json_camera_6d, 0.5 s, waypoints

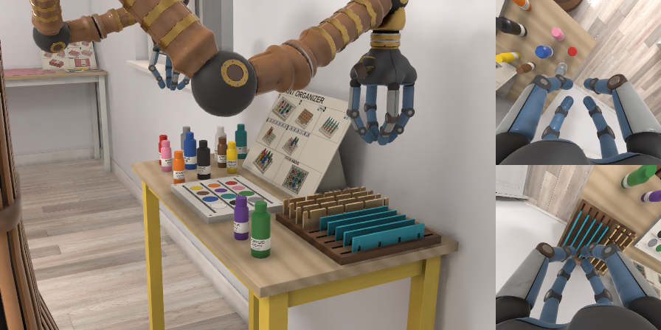R 275 -64 1210, 0 96 27, -16 -27 95, 20, tips 0 -20 179, 20 0 179, 0 20 179, -20 -1 179. L -257 -272 1937, -10 97 22, -95 -2 -32, 37, tips 0 28 179, 28 0 179, 0 -28 179, -28 0 179. Base. Camera 1351, 0 -96 -27
{"right": {"position": [0.275, -0.064, 1.210], "rotation": [-0.988, 0.040, -0.150, -0.155, -0.266, 0.951], "gripper": 0.020, "thumb": [0.000, -0.020, 0.179], "index": [0.020, 0.000, 0.179], "middle": [0.000, 0.020, 0.179], "ring": [-0.020, -0.001, 0.179]}, "left": {"position": [-0.257, -0.272, 1.937], "rotation": [0.311, 0.240, -0.919, -0.946, -0.019, -0.325], "gripper": 0.037, "thumb": [0.000, 0.028, 0.179], "index": [0.028, 0.000, 0.179], "middle": [0.000, -0.028, 0.179], "ring": [-0.028, 0.000, 0.179]}, "base": [0.000, 0.000, 0.000]}

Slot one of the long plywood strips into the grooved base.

{"right": {"position": [0.199, -0.010, 1.392], "rotation": [-0.975, -0.057, 0.214, 0.221, -0.262, 0.939], "gripper": 0.020, "thumb": [0.000, -0.020, 0.179], "index": [0.020, 0.000, 0.179], "middle": [0.000, 0.020, 0.178], "ring": [-0.020, -0.001, 0.179]}, "left": {"position": [-0.257, -0.272, 1.937], "rotation": [0.311, 0.240, -0.920, -0.946, -0.019, -0.325], "gripper": 0.037, "thumb": [0.000, 0.028, 0.179], "index": [0.028, 0.000, 0.179], "middle": [0.000, -0.028, 0.179], "ring": [-0.028, 0.000, 0.179]}, "base": [0.000, 0.000, 0.000]}
